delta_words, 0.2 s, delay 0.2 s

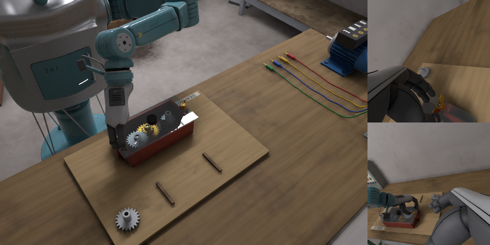R -417 361 489, 61 56 56, 55 21 -81, 96, tips 15 -12 123, 21 106 124, 4 106 125. L -141 566 461, 1 100 0, -13 0 99, 29, tips 11 -28 123, 24 -72 125, 6 -71 126. Camera 655, 2 74 67, 100 -3 0

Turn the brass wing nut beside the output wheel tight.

R right 0 L left 1 away 1 tipaway 0 open 2t504502502i500501500m500501500
